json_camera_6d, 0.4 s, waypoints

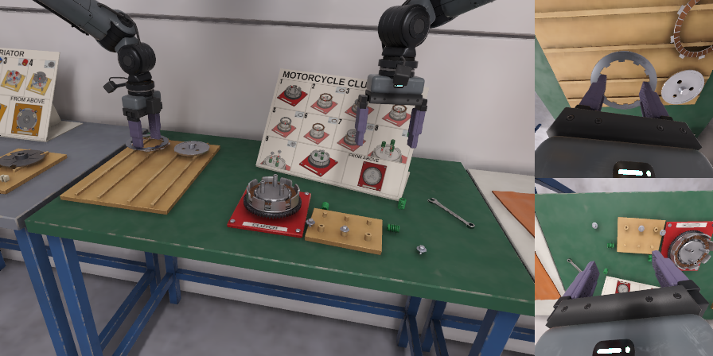R 235 -76 740, -4 93 36, -100 -5 1, 94. L -325 -107 1005, -3 89 46, 41 -41 82, 59. Base. Camera 488, 3 -89 -46
{"right": {"position": [0.235, -0.076, 0.740], "rotation": [-0.028, 0.356, -0.934, -0.999, -0.047, 0.012], "gripper": 0.094}, "left": {"position": [-0.325, -0.107, 1.005], "rotation": [-0.912, -0.215, 0.349, 0.408, -0.409, 0.816], "gripper": 0.059}, "base": [0.000, 0.000, 0.000]}

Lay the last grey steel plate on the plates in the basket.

{"right": {"position": [0.236, -0.076, 0.740], "rotation": [-0.028, 0.356, -0.934, -0.999, -0.046, 0.012], "gripper": 0.094}, "left": {"position": [-0.235, -0.084, 0.965], "rotation": [-0.876, -0.250, 0.412, 0.481, -0.390, 0.785], "gripper": 0.064}, "base": [0.000, 0.000, 0.000]}
